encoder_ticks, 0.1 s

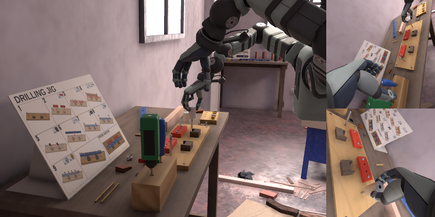R joints 123 49 53 116 39 7 -56, 507 -169 105, 0 1 -100, 87 50 1, 22, tips 12 22 104, 20 56 105, 6 57 105, -8 36 47. L joints 167 74 51 115 76 -25 -74, 411 321 286, 0 0 -100, -86 51 0, 66, tips 13 0 105, 17 -79 105, 3 -79 105, -11 -79 102. Torso joints 714. Base. Camera 251 1181 432, 26 -94 -23, -96 -27 0
3444,2604,2647,3362,2492,2127,1415,22,12,22,104,20,56,105,6,57,105,-8,36,47,3946,2885,2626,3356,2914,1760,1204,66,13,0,105,17,-79,105,3,-79,105,-11,-79,102,714,0,0,2048

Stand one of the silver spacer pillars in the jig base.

3397,2602,2626,3359,2447,2169,1389,7,14,42,97,19,46,102,5,47,102,-8,36,47,3946,2885,2626,3356,2915,1761,1204,66,13,0,104,17,-79,105,3,-79,105,-11,-79,102,714,0,0,2048
